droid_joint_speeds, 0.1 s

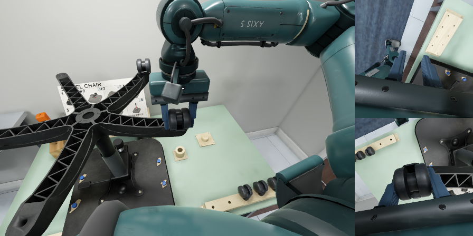R joints 111 43 -90 122 -67 93 96, 336 -130 511, -5 1 -100, 27 96 0, 47. L joints 46 121 -78 130 90 -56 -78, 198 473 336, 0 0 -100, 100 0 0, 30. Torso joints 433. Base. Head -22 44. Camera 106 -32 766, 67 -28 -69, -38 -92 0

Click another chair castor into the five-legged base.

[-0.13, 0.11, -0.05, -0.56, -0.22, 0.19, -1.39, 0.66, 0.00, 0.00, 0.00, 0.00, -0.01, 0.00, 0.01, 0.73, 0.001, 0.000, 0.000, 0.00, 0.00, 0.00]
